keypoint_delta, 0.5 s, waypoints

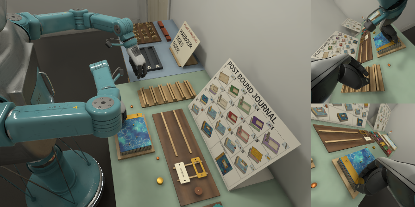R -152 720 571, -8 99 12, 53 14 -84, 18, tips 15 30 124, 21 62 125, 4 62 125. L -79 654 769, 0 100 0, -67 0 74, 5, tips 15 -37 124, 21 -57 126, 4 -57 125. Base. Camera 781, 0 74 67, 100 -1 0

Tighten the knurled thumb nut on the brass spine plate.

R500499500494499509506502491t501494500i500506500m500506500 L500500500502501496496501503t500500500i500500500m500500500 B500500500
